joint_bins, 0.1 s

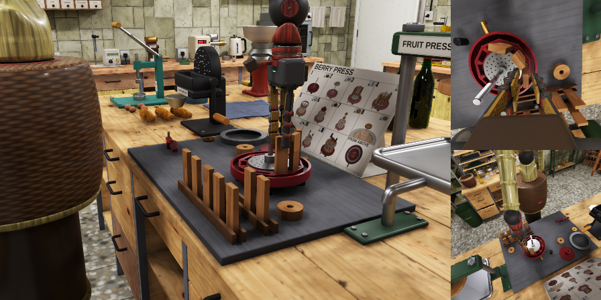R joints 39 34 31 82 0 33 -20, 506 -380 975, -1 0 -100, -31 -95 0, 25. Torso joints 403. Base. Camera -98 -1048 1234, 53 79 -31, 83 -56 0

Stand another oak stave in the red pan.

128 127 128 128 128 129 128 48 128 128 128 128
